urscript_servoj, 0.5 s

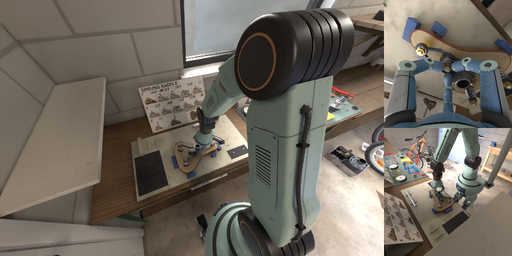R joints 2 18 127 0 28 -97, 365 -14 92, -1 0 -100, -9 100 0, 18, tips 0 -17 131, 15 8 131, -15 9 132. Torso joints 283. Base. Head -22 51. Camera 43 182 709, 59 -23 -77, -37 -93 0
servoj([0.0353, 0.3162, 2.2109, 0.0015, 0.4911, -1.6973])
rq_move(223)
set_thumb([0.000, -0.017, 0.131])
set_index([0.015, 0.008, 0.131])
set_middle([-0.015, 0.009, 0.132])
set_torso([0.283])
set_base([0.000, 0.000, 0.0000])
set_head([-0.3761, 0.8860])

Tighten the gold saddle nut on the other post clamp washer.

servoj([0.0353, 0.3142, 2.2079, -0.0012, 0.4947, -1.9774])
rq_move(236)
set_thumb([0.000, -0.016, 0.132])
set_index([0.014, 0.008, 0.132])
set_middle([-0.013, 0.008, 0.132])
set_head([-0.3747, 0.8864])
